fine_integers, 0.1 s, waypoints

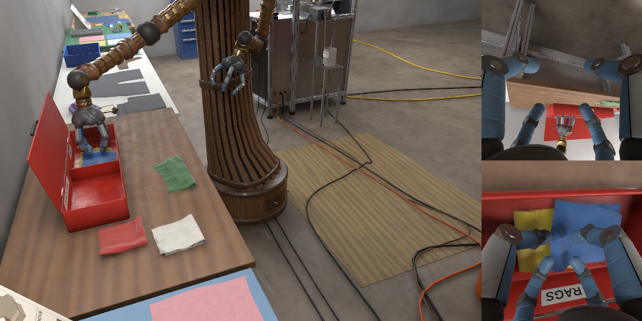R -67 -1014 902, 15 -10 -98, 14 -98 12, 49, tips 0 -35 179, 34 0 179, 0 34 179, -34 0 179. L 55 -262 959, -13 -58 -81, 81 41 -42, 99, tips 0 60 179, 59 0 179, 0 -59 179, -60 0 179. Base. Camera 1195 -1753 1599, -50 70 -51, 83 56 -3
-6654,-101400,90223,30113,2227,2165,4932,0,-3476,17895,3404,-31,17856,15,3416,17866,-3411,40,17861,5543,-26204,95905,13583,24844,-8873,9941,0,5977,17888,5925,11,17871,-2,-5924,17877,-5971,-2,17880,0,0,0

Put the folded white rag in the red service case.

-6766,-101234,90423,30402,2251,1642,5875,0,-3885,17896,3884,-31,17859,15,3897,17868,-3891,40,17862,5608,-26203,95901,13585,24843,-8870,9871,0,6010,17890,5955,11,17872,-1,-5953,17878,-6024,-2,17882,0,0,0
